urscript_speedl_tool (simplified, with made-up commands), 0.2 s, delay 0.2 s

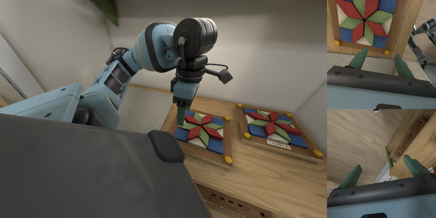R 293 142 -111, 0 100 0, -37 0 93, 110. L 67 240 274, 1 100 0, -40 0 -91, 70. Base. Head 68 39. Camera 1204, 0 63 78, 100 0 0

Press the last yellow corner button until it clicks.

right: speedl(in_tool([0.000, 0.000, 0.000, 0.00, 0.00, 0.00]), a=5)
right: rq_move(0)
left: speedl(in_tool([-0.207, -0.039, -0.002, 0.02, 0.00, 0.00]), a=5)
left: rq_move(92)
set_base([0.000, 0.000, 0.00])
set_head([0.00, 0.00])
